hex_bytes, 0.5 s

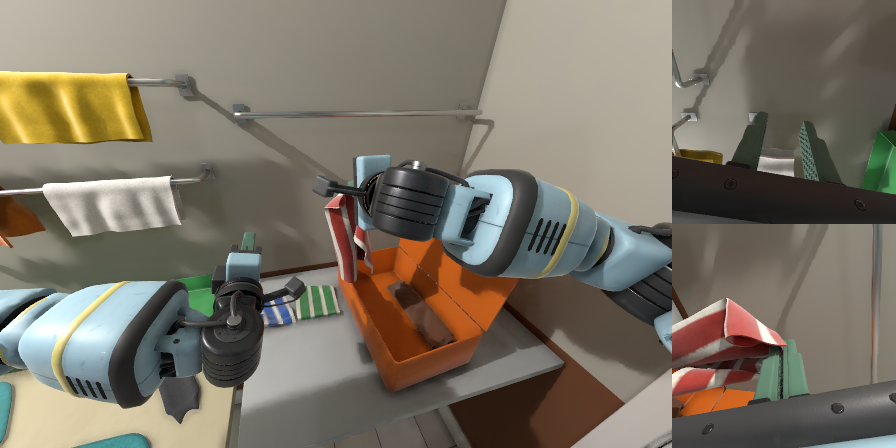R 37 151 430, -21 24 95, -6 -97 23, 2. L -176 258 375, -23 -4 97, -24 97 -2, 34. Base. Head -4 29. Camera 1348, 0 48 88, 100 0 0

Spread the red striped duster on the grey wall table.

9546AD7D0C268BF7F7FFF7789696B65E5A2362FB0D800800800800800
